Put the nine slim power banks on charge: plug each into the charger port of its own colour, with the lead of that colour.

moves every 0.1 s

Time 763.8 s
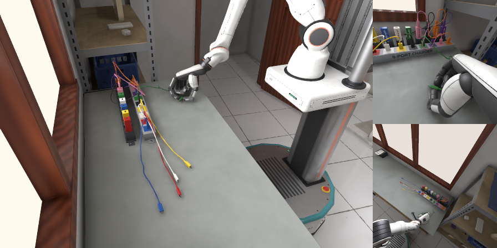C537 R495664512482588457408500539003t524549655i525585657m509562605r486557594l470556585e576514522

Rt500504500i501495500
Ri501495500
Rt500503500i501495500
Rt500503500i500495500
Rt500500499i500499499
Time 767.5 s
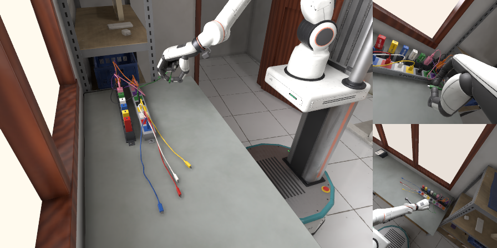C537 R482631500477597507404476513000t525554654i526578656m509565589r486562579l468559572e598499504

R482488488512495501500
R479489487513496501500t501507497
R475489485514496500500t501506498
R472489484516496500500t501507497i502491495
R469489484517496500500
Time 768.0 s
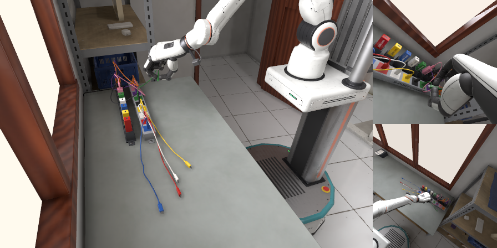C537 R469625494475592530403475499000t525554653i527578656m509565589r486562579l468559572e591503498

R467490483517496499500t501509497i502490494
R466489483518496499500t502511496i502488493
R466489482518496500500t502513494i502486491
R466489481518495500500t502514493i502484490
R465490482518495500500t502516492i503483489
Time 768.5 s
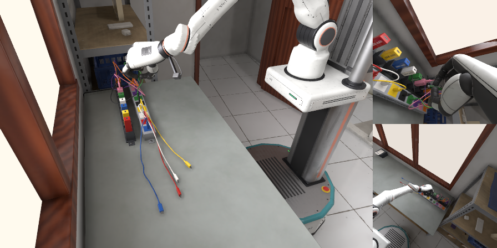C537 R450619485475578557403481484000t525554653i527578657m509565589r486562579l468559572e578513488

R466495487517495501500
R468502492517494501500t502517492i502482488
R472515502517495500500
R476526510515496500500
R483532515512496500500
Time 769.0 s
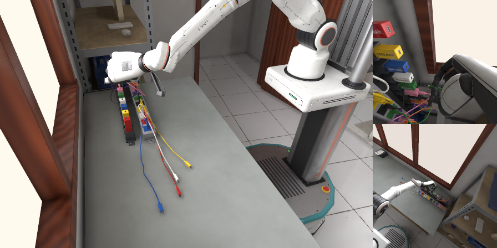C537 R435621483472560575404489473000t525555653i528578657m509565588r486562579l468559572e565531481

R490529515508497501500
R496520510
R499511505501499501500
R500502502
Rt502512495i501485491
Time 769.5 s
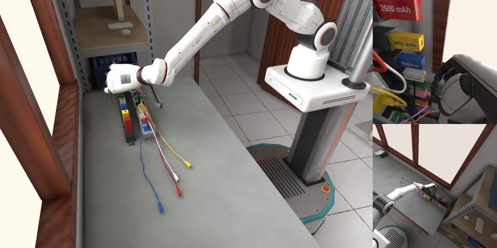C537 R430632488470552580405493469000t525555653i529578657m509565588r486562579l468559572e560538480

Rt502508497i500489493m500500499r500501499l500501499
Rt501506498i497491494
Rl501500500
Ri500491495m500500501r500499500
R501499502
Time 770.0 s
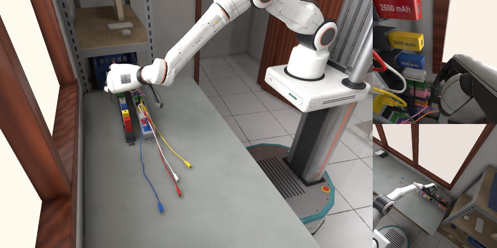C537 R430632488469552580405492469000t525554654i526578656m509564588r486562578l468560571e560538480

hold
hold
hold
R501501502500499500500
R500503502500498500500
R500503502500498499500
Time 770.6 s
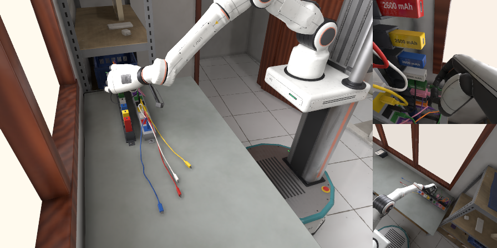C537 R430633488468552579406492467000t525554654i526578657m509564589r486561579l469560572e560537481

R501503502500498499500
R501502502
hold
hold
R501501502500500501500t502509497i502489494r499500500
